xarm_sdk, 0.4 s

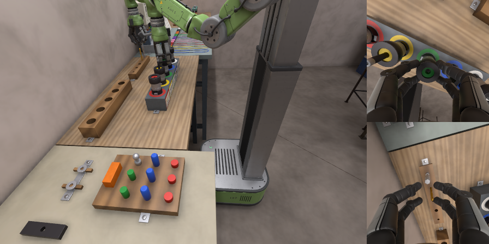R 603 -323 999, 0 0 -100, -98 22 0, 23, tips 19 -20 147, 18 20 146, -18 20 146, -18 -20 146. L 393 -5 995, 0 0 -100, 38 -92 0, 32, tips 19 24 146, 18 -24 146, -18 -23 146, -18 24 146. Base. Camera 191 822 1304, 12 -76 -64, -99 -10 -7
right.set_servo_cartesian([603.3, -323.4, 998.5, 179.8, 0.0, -102.5])
right.set_gripper_position(156)
right.move_thumb(18.5, -19.6, 146.6)
right.move_index(18.4, 19.5, 146.2)
right.move_middle(-18.4, 19.8, 146.3)
right.move_ring(-18.4, -19.8, 146.4)
left.set_servo_cartesian([393.2, -5.2, 995.3, -179.9, 0.0, 22.6])
left.set_gripper_position(215)
left.move_thumb(19.4, 23.7, 145.8)
left.move_index(18.4, -24.2, 146.1)
left.move_middle(-18.4, -23.0, 146.2)
left.move_ring(-18.4, 23.9, 146.4)
base.move(0.0, 0.0, 0.0)

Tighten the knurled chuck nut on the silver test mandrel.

right.set_servo_cartesian([603.0, -323.1, 998.7, 179.8, 0.0, -102.5])
right.set_gripper_position(159)
right.move_thumb(18.5, -19.7, 146.6)
right.move_index(18.4, 19.9, 146.3)
right.move_middle(-18.4, 20.1, 146.4)
right.move_ring(-18.4, -20.7, 146.4)
left.set_servo_cartesian([393.2, -5.1, 998.0, -179.8, 0.1, 39.4])
left.set_gripper_position(252)
left.move_thumb(19.5, 26.6, 146.0)
left.move_index(18.4, -27.6, 146.5)
left.move_middle(-18.4, -26.6, 146.6)
left.move_ring(-18.4, 27.1, 146.7)
base.move(-0.1, 0.0, 0.0)
